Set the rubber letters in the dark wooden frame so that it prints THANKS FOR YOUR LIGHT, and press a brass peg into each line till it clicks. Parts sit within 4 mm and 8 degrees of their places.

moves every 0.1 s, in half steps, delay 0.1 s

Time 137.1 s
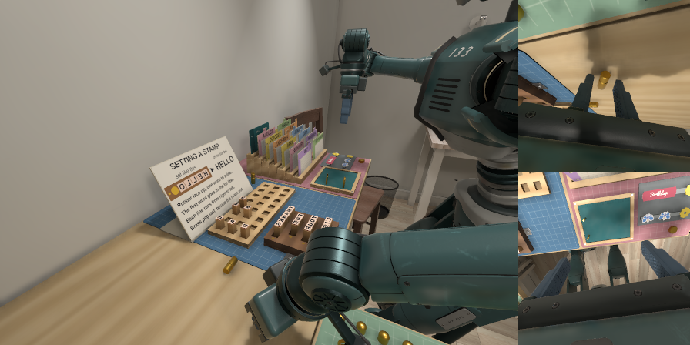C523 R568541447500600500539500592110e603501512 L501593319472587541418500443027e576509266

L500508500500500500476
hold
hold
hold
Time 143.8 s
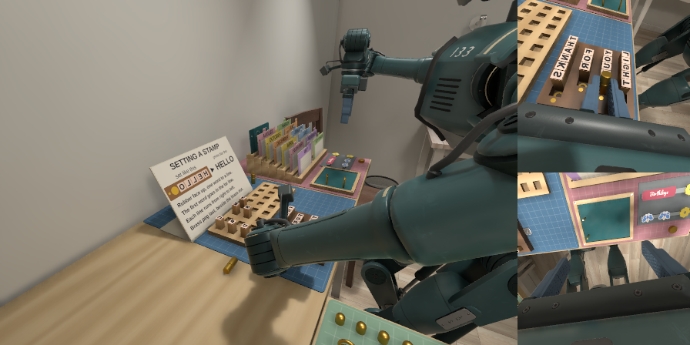C523 R568541447500600500539500592110e603501512 L525587364542547577588500452014e546514284

L497506492
L497502492
L497498494
hold
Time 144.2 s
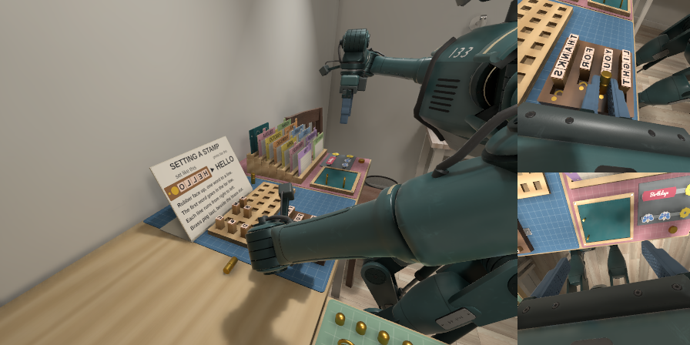C523 R568541447500600500539500592110e603501512 L524587363541550576588500453014e547513283

hold
hold
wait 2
L500500500500500500510
L500500500500500500508
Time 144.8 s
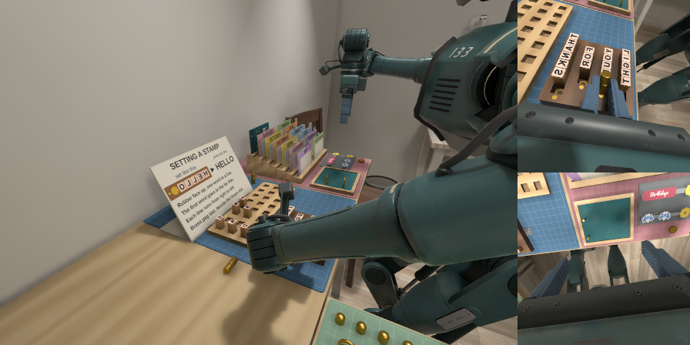C523 R568541447500600500539500592110e603501512 L524587363540551576588500453014e547513282

hold
hold
L500494500
L500480500
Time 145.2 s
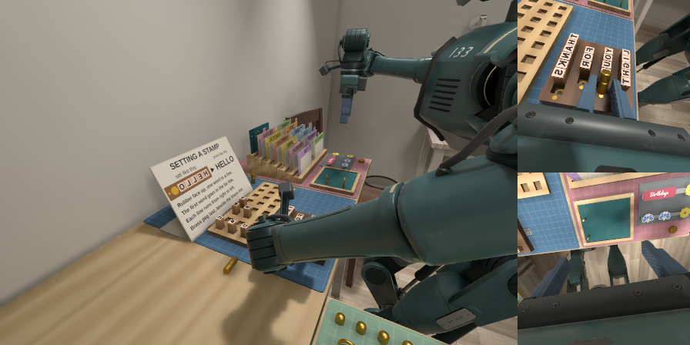C523 R568541447500600500539500592110e603501512 L524586363540551576588500453022e547513282

L500474496492500503500
L497478492481500510500
L497488494472500515500
L500496496470500515500
